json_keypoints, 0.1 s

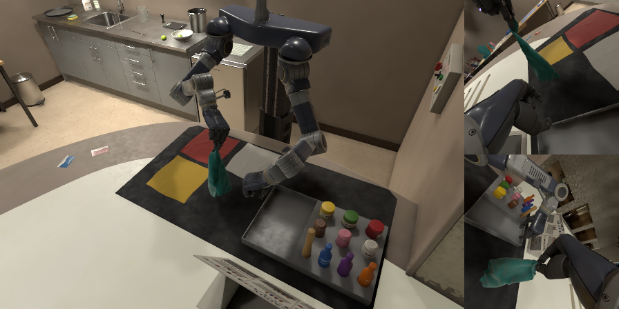R 485 178 300, 34 8 -94, 9 99 12, 0, tips 14 40 125, 17 50 125, 7 45 63, -10 43 56, -22 42 51. L 478 349 158, 1 -1 -100, -40 92 -2, 23, tips 15 -20 124, 15 -73 125, 6 -44 74, -10 -41 66, -21 -39 60. Base. Camera 1011 797 989, -51 -53 -67, -69 72 -4
{"right": {"points": [443.9, 168.4, 411.9, 484.3, 167.9, 298.4, 486.1, 187.7, 300.8], "thumb": [13.9, 40.1, 125.0], "index": [16.8, 50.1, 125.2], "middle": [6.6, 44.9, 62.7], "ring": [-10.2, 43.0, 55.9], "little": [-22.0, 41.9, 50.6]}, "left": {"points": [476.4, 351.2, 278.3, 469.2, 369.1, 157.9, 486.4, 329.6, 158.7], "thumb": [15.2, -20.3, 124.0], "index": [15.3, -73.0, 125.2], "middle": [6.5, -43.7, 74.0], "ring": [-9.8, -40.5, 65.6], "little": [-21.4, -38.9, 59.5]}, "base": [0.0, 0.0, 0.000]}

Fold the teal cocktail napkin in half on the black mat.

{"right": {"points": [446.2, 168.0, 415.4, 485.2, 167.6, 301.5, 487.2, 187.4, 303.9], "thumb": [17.6, 64.6, 114.5], "index": [21.3, 27.9, 115.0], "middle": [6.6, 44.7, 62.9], "ring": [-10.7, 43.3, 55.5], "little": [-21.6, 41.9, 50.5]}, "left": {"points": [476.3, 351.2, 278.3, 469.1, 369.1, 157.9, 486.2, 329.7, 158.7], "thumb": [15.2, -20.4, 124.0], "index": [15.3, -72.8, 125.2], "middle": [5.7, -44.0, 73.6], "ring": [-9.9, -40.6, 65.7], "little": [-21.2, -38.9, 59.5]}}
